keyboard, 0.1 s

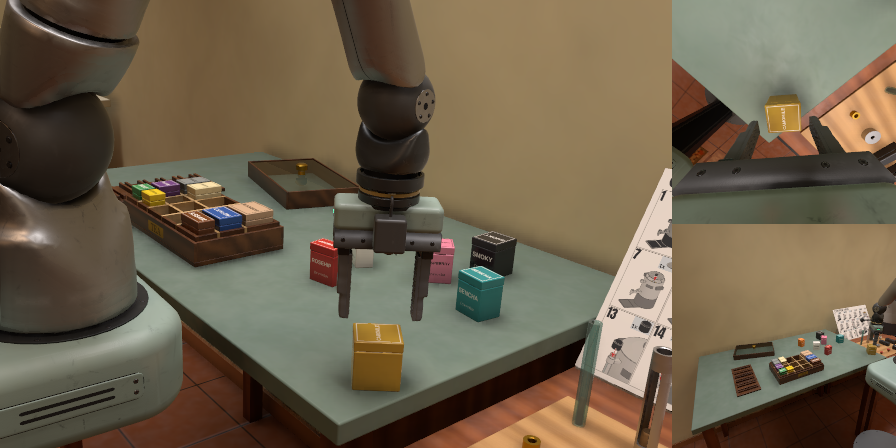R 62 319 706, -1 100 0, 100 1 1, 68. Base. Camera 411, 1 31 95, 100 -4 0

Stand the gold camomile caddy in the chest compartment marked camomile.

-
